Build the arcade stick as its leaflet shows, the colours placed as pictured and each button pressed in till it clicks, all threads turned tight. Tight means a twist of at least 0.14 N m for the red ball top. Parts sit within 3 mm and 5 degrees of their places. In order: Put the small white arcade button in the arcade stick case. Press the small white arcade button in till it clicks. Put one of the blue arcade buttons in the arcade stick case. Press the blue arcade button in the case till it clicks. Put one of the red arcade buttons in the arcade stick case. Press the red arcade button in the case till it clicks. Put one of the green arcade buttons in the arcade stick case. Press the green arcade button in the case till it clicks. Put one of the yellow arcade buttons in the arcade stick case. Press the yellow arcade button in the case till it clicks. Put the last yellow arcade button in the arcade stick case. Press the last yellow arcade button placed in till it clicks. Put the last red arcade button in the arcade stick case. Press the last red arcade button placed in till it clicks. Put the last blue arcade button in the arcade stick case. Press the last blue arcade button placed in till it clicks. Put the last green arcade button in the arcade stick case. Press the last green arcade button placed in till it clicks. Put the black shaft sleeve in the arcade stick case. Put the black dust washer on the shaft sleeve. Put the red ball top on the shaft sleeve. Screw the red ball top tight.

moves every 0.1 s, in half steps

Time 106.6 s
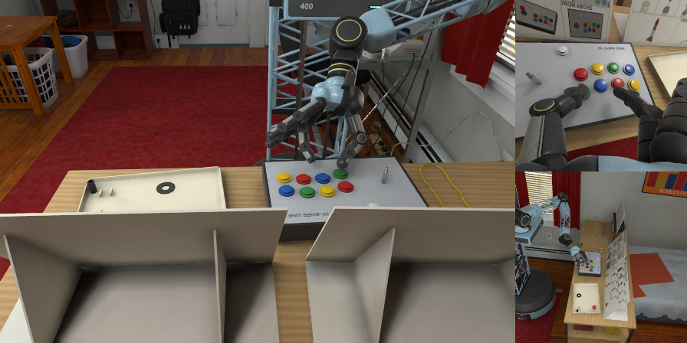C536 R538612420480565427402486514043t500466676i530625657m500532678r470625657e657531499

R495520503e501522502
R498520501e506522508
R500520500501500502500
Rt500499500
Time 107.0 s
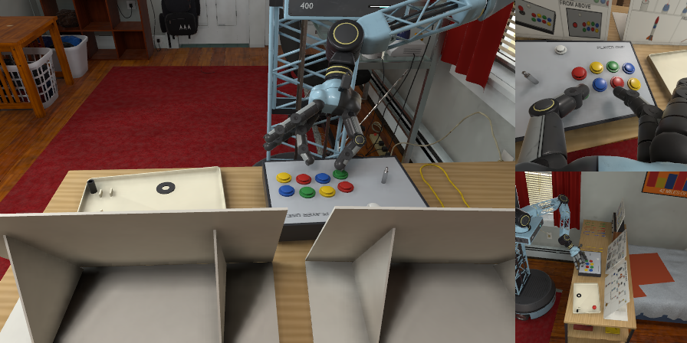C536 R537614420481564426402487514042t500467676i530625657m500532678r470625657e657535499

hold
hold
R496496500t500502501m500496500
R489478501504502504500t500503501m500494500
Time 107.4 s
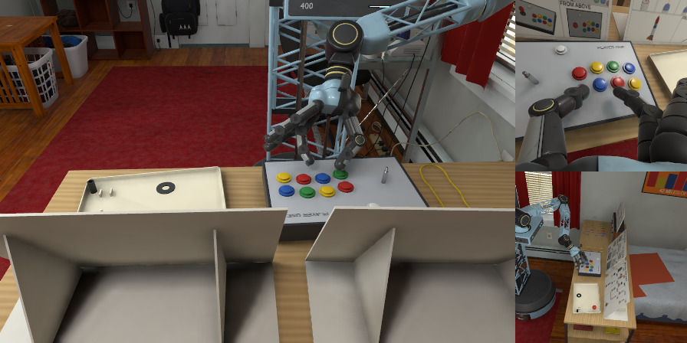C536 R537614420481564426402487514041t500467675i530625657m500531678r470625657e657534498

R466466499502508504500t500504501m500494500
R439466499501518502500t500505500m500494500
R413472497502526499500t500505500
R402476496502530499500t500506498i500499501m500492497r500499501e454452440
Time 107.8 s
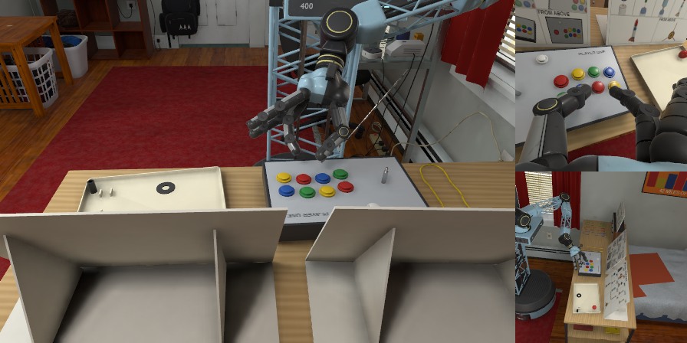C536 R525607420472565429404486525029t500472676i530624657m500524678r470625657e652526491

R397480496502532499500t500501500i500500499m500499500r500500499e452458441
R397482496500534500500t500501500r500500499
R394486498500534500500i500501499r500501499
R393492496500532500500i500505496m500501500
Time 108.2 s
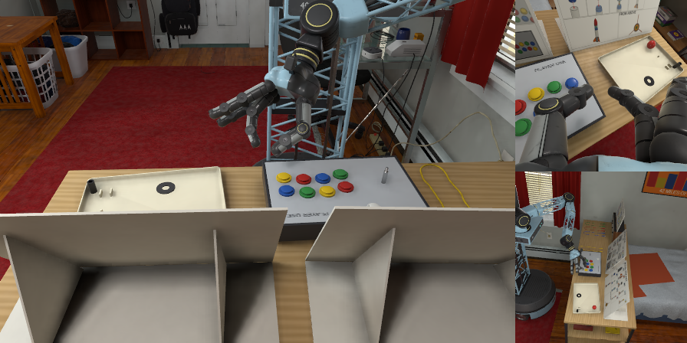C536 R503603419457566438412487547025t500474676i530621661m500522678r470624657e640519478

R393494496502530499500i500505496
R393496496502528499500i500502498
R393498496500526500500
R395500497500526500500i500501499
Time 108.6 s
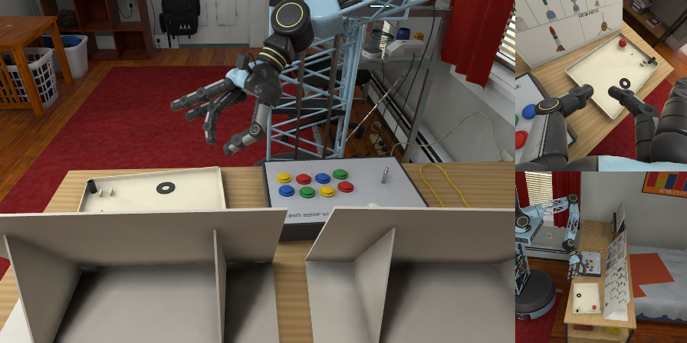C536 R480601418446567448423488563025t500475676i530623659m500523678r470625657e624513465

R395504497500528500500
R393506496500530500500
R393512496502530499500
R394516495502530499500
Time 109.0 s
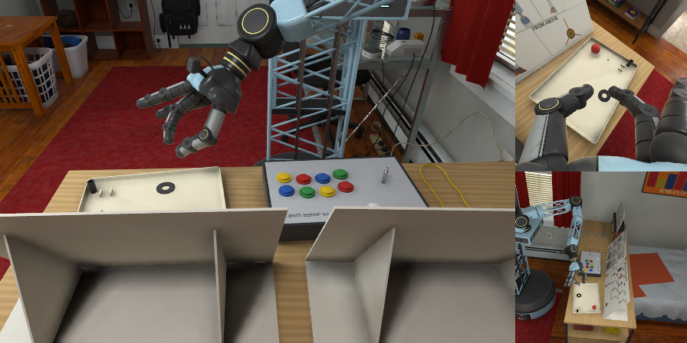C536 R458602418437567460438488577025t500475676i530623658m500523678r470625657e605508454

R396522494500530500500
R397528496500530500500
R399532495501530497500e375456473
R403536495501530497500e376460480
